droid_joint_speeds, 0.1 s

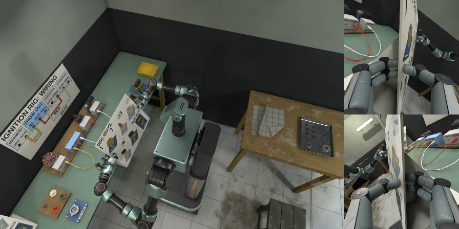R joints -1 48 103 127 -70 41, 460 -219 161, 21 97 -13, 83 -25 -50, 0, tips 0 -10 130, 12 7 131, -12 7 131. L joints -2 36 112 112 -66 51, 453 148 161, 24 -96 -14, -82 -27 50, 0, tips 0 10 129, 12 -7 130, -12 -7 130. Torso joints 692. Base. Camera -95 462 1433, 19 -48 -85, -94 -34 -1

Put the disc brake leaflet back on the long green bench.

[0.28, -0.30, -0.29, -0.28, -0.25, 0.06, 1.00, 0.000, 0.000, 0.000, 0.000, 0.000, 0.000, 0.000, 0.000, 0.000, 0.13, -0.19, -0.21, -0.16, -0.10, -0.04, 1.00, 0.000, 0.000, 0.000, 0.000, 0.000, 0.000, 0.000, 0.000, 0.000, 0.000, 0.000, 0.000, 0.00]
